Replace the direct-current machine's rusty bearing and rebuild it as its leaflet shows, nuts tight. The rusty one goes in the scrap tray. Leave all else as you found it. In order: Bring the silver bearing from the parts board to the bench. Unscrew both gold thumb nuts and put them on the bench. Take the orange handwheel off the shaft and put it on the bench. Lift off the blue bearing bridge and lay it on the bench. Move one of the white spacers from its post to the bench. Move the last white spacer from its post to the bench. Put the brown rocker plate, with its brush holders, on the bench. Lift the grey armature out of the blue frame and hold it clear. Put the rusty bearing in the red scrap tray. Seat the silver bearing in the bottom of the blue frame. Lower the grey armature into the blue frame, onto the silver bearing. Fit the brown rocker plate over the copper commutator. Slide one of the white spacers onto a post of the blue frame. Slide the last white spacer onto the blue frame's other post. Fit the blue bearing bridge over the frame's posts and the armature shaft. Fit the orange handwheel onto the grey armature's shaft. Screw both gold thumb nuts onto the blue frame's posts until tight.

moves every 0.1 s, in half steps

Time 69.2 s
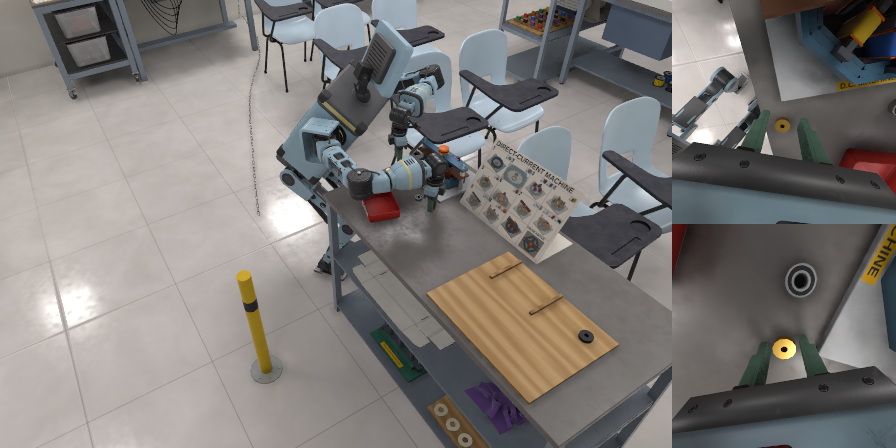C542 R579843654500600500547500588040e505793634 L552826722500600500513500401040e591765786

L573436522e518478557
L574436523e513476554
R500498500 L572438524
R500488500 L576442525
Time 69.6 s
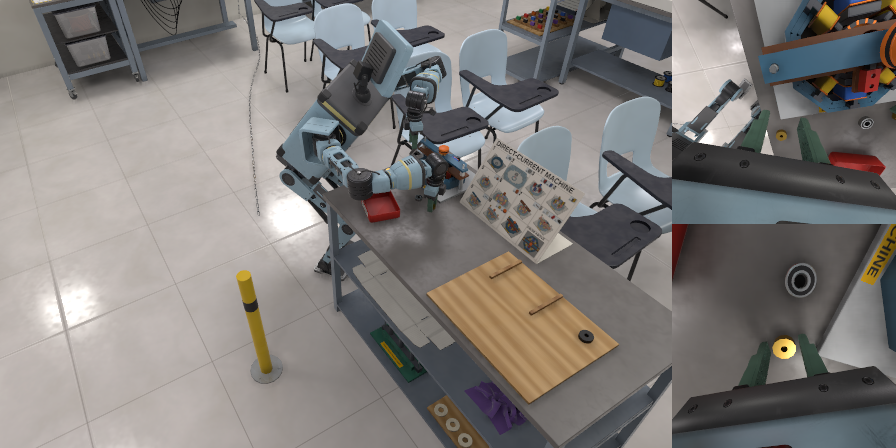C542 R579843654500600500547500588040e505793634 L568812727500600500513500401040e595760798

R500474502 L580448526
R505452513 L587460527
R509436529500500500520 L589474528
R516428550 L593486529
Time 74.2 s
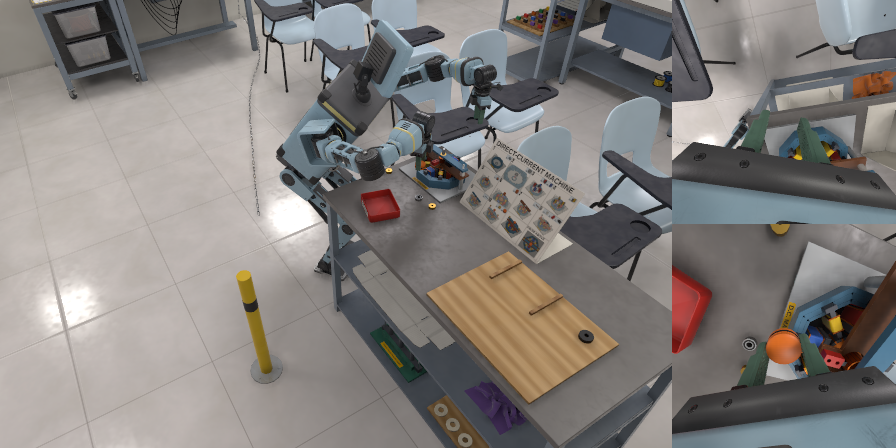C542 R569820692501600500547500588042e513777640 L640801750500600500513500401040e601766813

R442578471e443534460
R448578473e451536467
R467566481
R484554492
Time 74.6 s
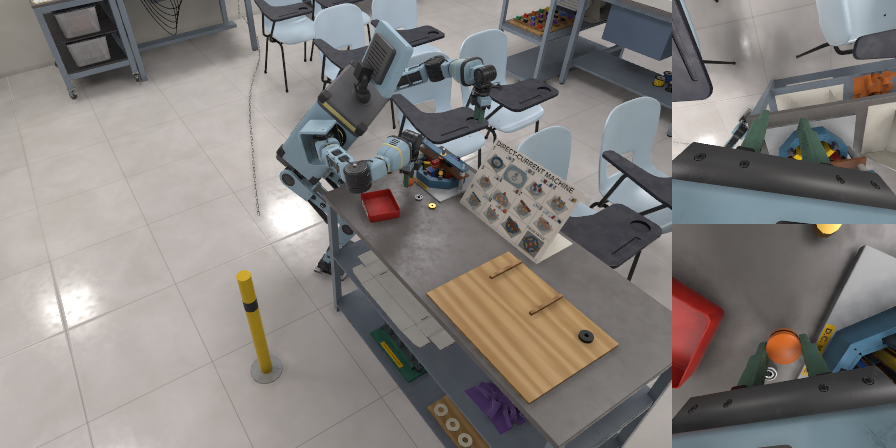C542 R558837687500600500547500588042e503785633 L640801750500600500513500401040e601767813

R495538497
R500526500
R500512500
R500502500500498500514
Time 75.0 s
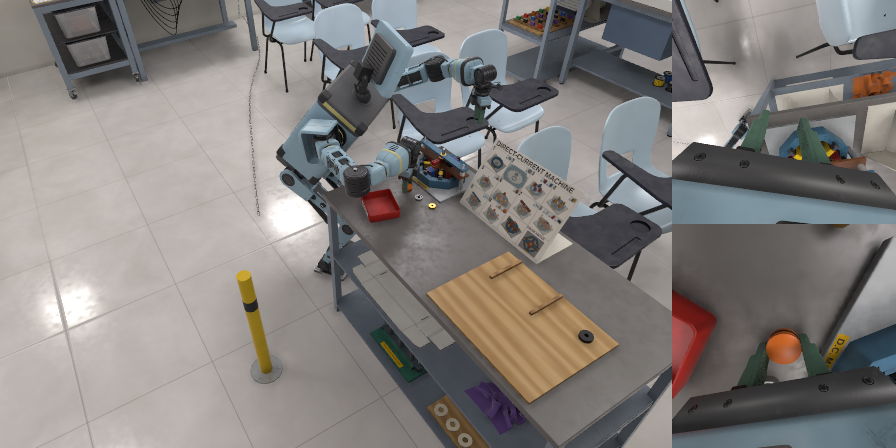C542 R557843686500600500547500588042e502788633 L640801750500600500513500401040e601767813

R500502500
hold
hold
hold
hold
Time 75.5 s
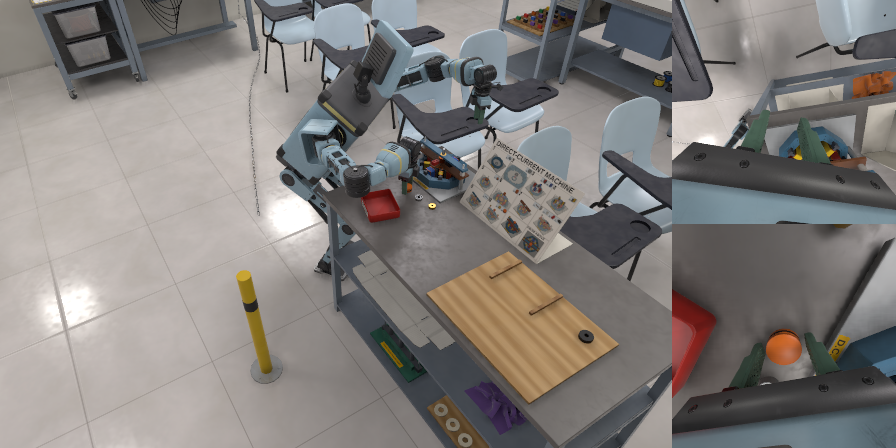C542 R557843686500600500546500589056e502788633 L640801750500600500513500401040e601767813

R500486500
R502470500500502500500
R509448504500506500500
R519430512500510500492
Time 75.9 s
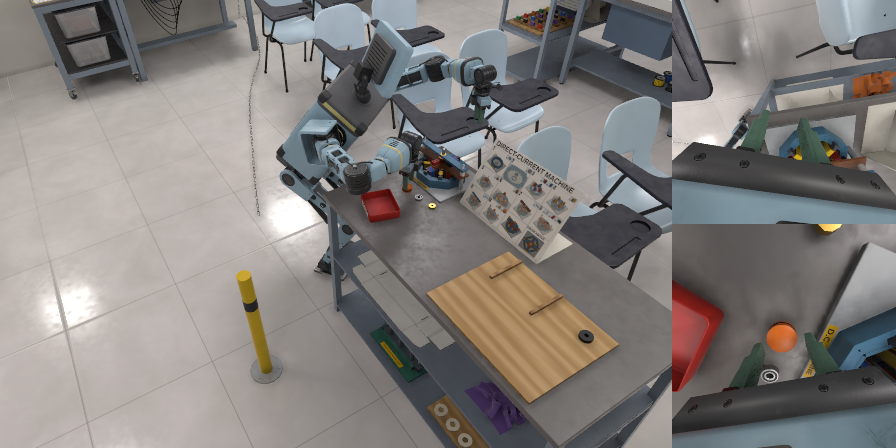C542 R558837687500600500548500588056e503786633 L640801750500600500513500401040e601767813

R538420520500518500500e538450528
R552416529500526500500
R562420535500530500500
R566424536500530500500
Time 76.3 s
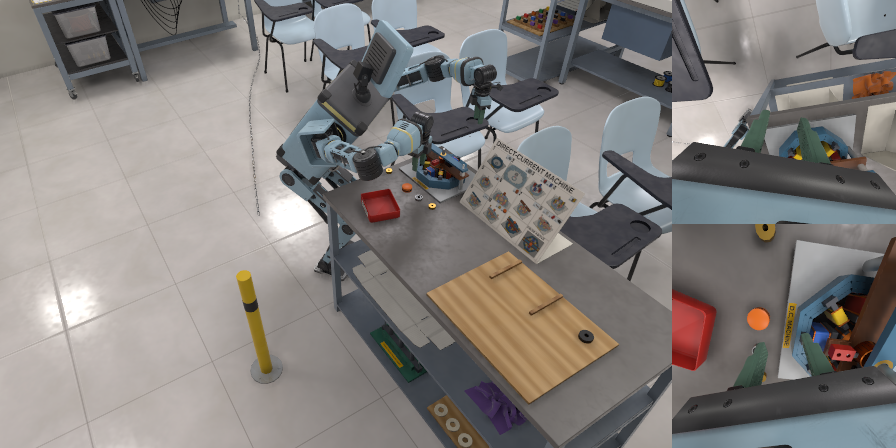C542 R571816693500600500565500576048e513775641 L640801750500600500513500401040e601766813

R570428537498528500500
R573434540500528500500
R578444543500530498500
R580458542500528498500e555466575
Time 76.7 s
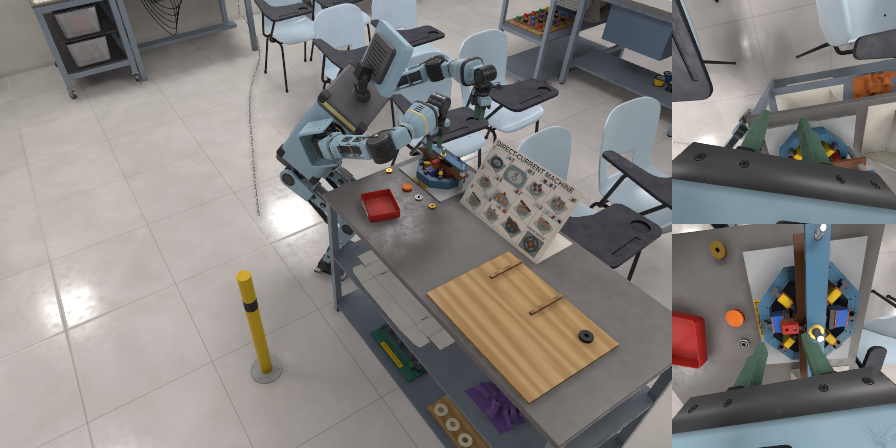C542 R587803702500600500580500560048e526767655 L640801750500600500513500401040e601766813

R569476537500522498500
R552492527500516498500
R530512513
R511522503500502500500
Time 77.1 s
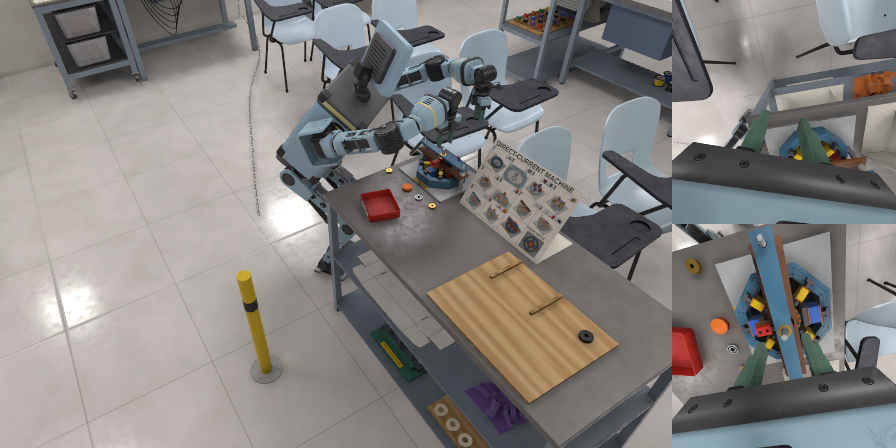C542 R597802707500600500586500552048e534764666 L640801750500600500513500401040e601766813

R502516500
R500506500
hold
hold
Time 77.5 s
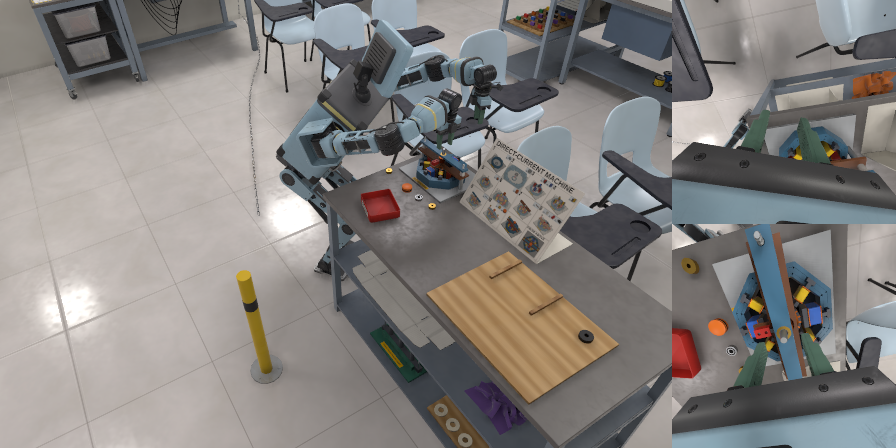C542 R597804708500600500586500551048e535765666 L640801750500600500513500401040e601766813

R500510500
R500524500
R500540500
R500548500
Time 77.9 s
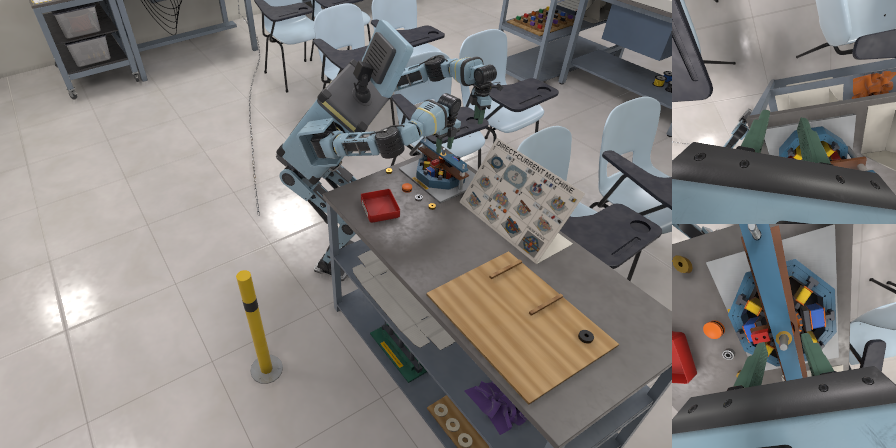C542 R597810708500600500586500551048e535768665 L640801750500600500513500401040e601766813

R500542500
R500530498
R500514500
R500504500
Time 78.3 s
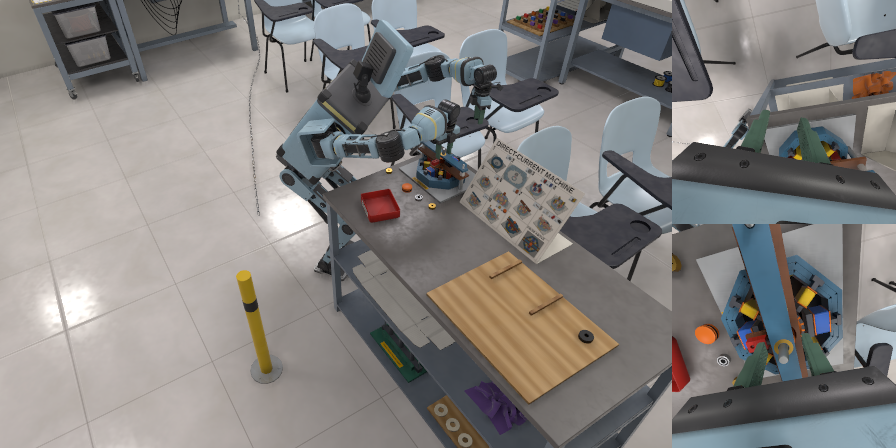C542 R597815707500600500586500551048e535771663 L640801750500600500513500401040e601766813

hold
R500500500500500500471
hold
hold
hold
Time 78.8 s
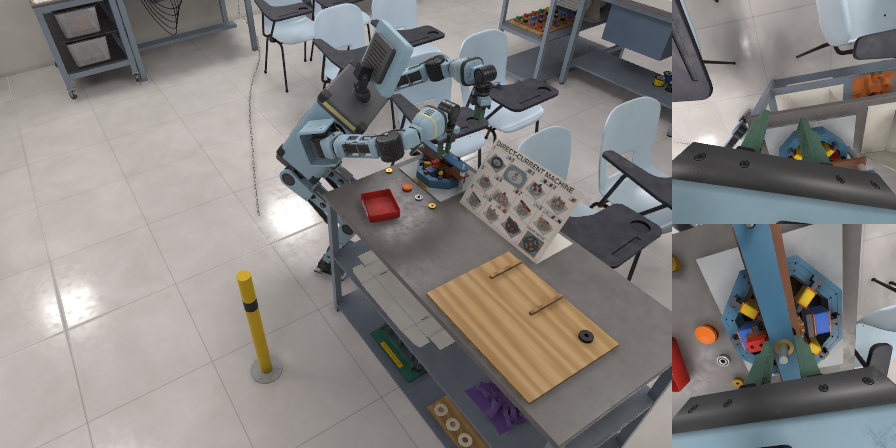C542 R597816707500600500586500551030e535771663 L640801750500600500513500401040e601766813

hold
hold
R500492500
R500480500
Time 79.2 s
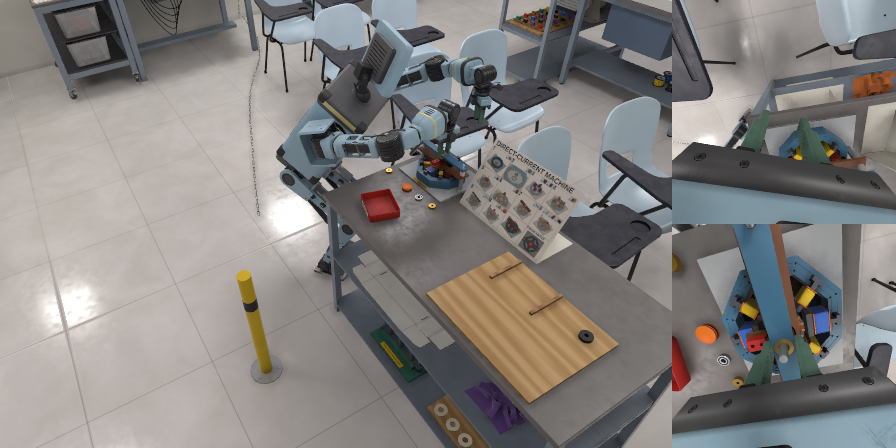C542 R597815707500600500586500551030e535771663 L640801750500600500513500401040e601766813

R500462500
R500442500
R499440494
R493458481500498500500
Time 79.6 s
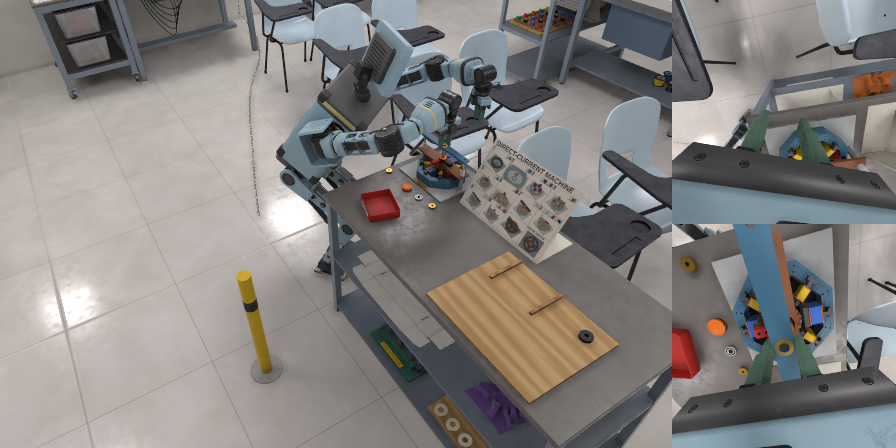C542 R597805707500600500586500552030e535767665 L640801750500600500513500401040e601766813

R488486458500496500500e475490475
R480508433500496500500
R474526416500494500500
R472538410500492500500
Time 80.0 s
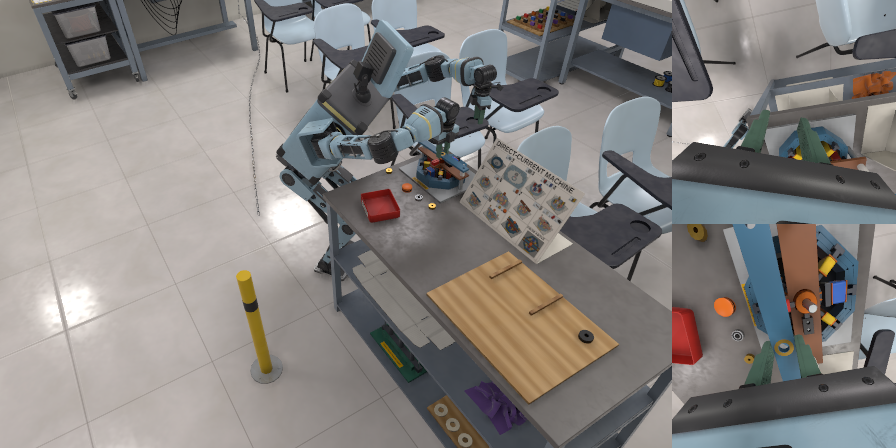C542 R593805693500600500584500555030e528768656 L640801750500600500513500401040e601766813

R473544412500492500500
R472546410500492500500
R472548410500494500500
R473548412500494500500e450528456
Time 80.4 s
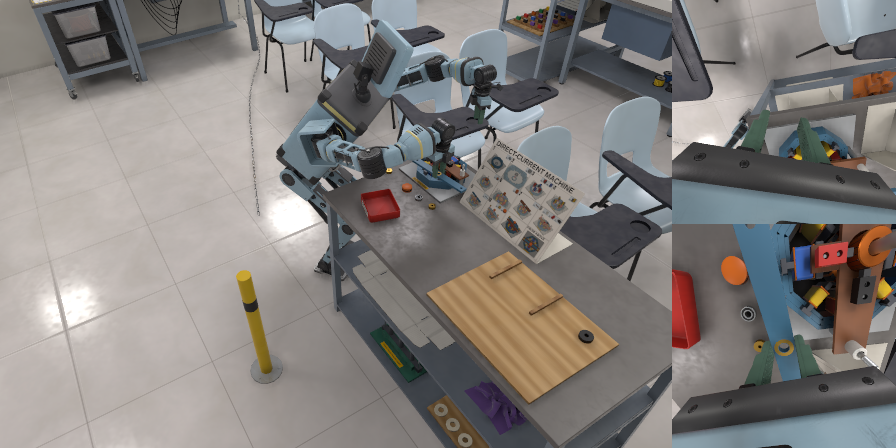C542 R587816673500600500580499560030e517775644 L640801750500600500513500401040e601766813

R472548410500492500500e452522462
R472546410500492500500
R472546410500492500500
R473546412498492500500
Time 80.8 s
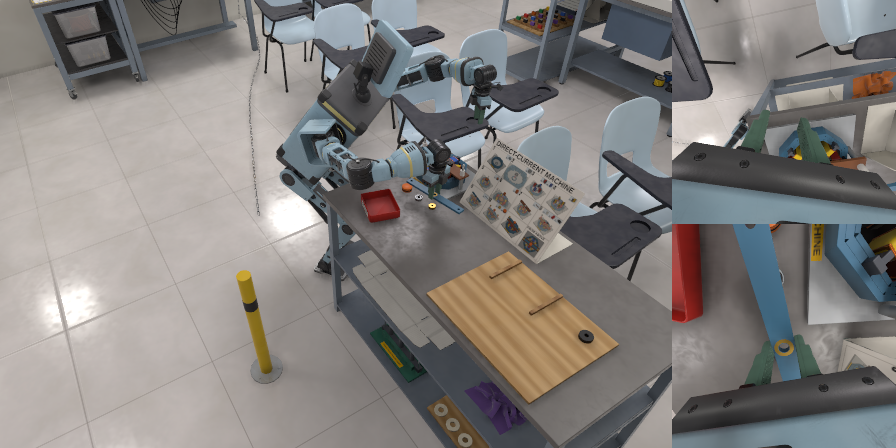C542 R579828651500600500576499565030e506782635 L640801750500600500513500401040e601766813

R475544413498494500500
R477542419500494500500
R481540439
R489542464500498500500
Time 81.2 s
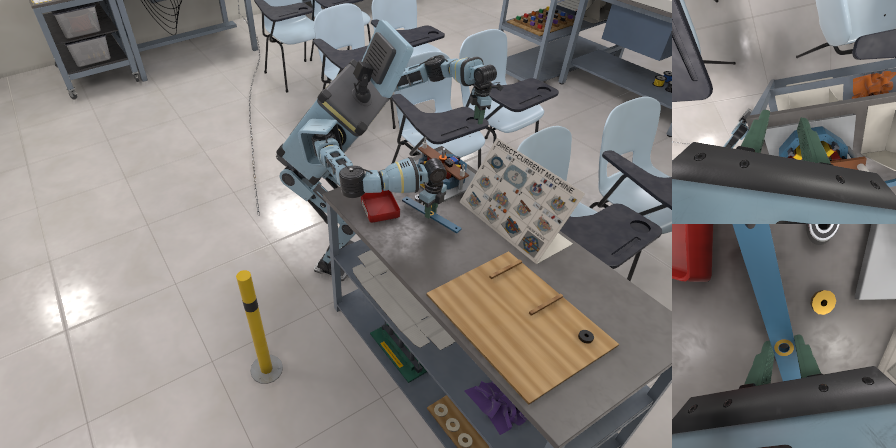C542 R575837636500600500573500568030e498787631 L640801750500600500513500401040e601766813

R494536485
R499528496
R500516500
hold
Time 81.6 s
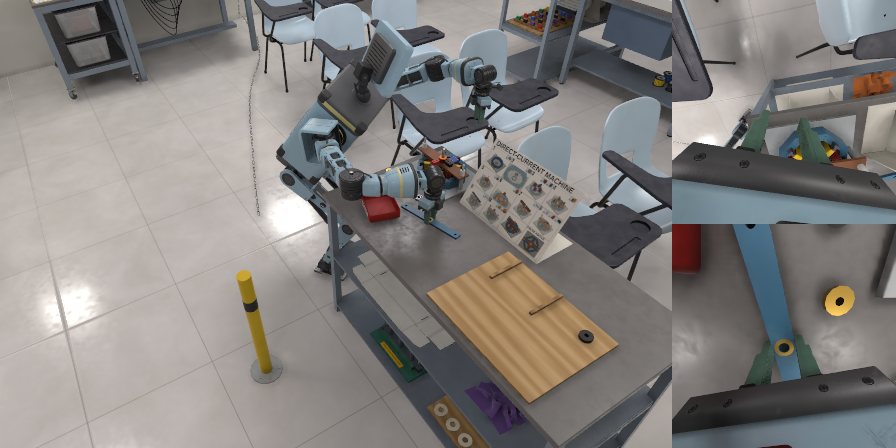C542 R574844634500600500573500568030e498790631 L640801750500600500513500401040e601766813

R500500500500500500513
hold
hold
hold
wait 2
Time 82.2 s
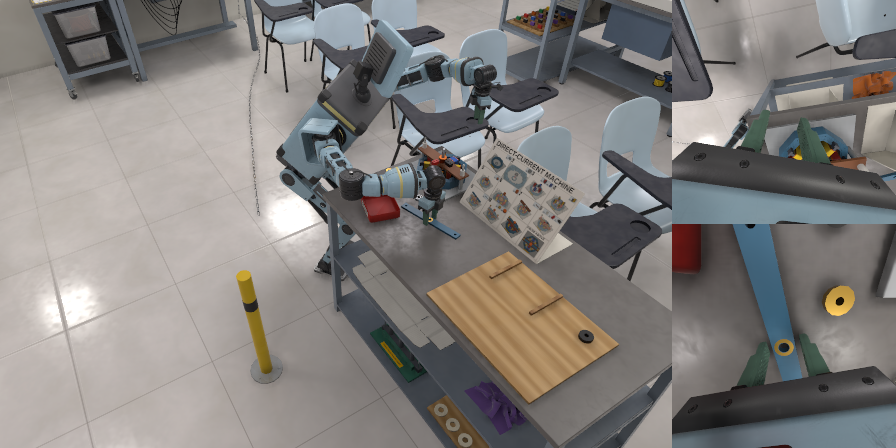C542 R574844634500600500573500568043e498790631 L640801750500600500513500401040e601766813

R500488500
R503472503500500500493e505480503
R512454516
R526444531
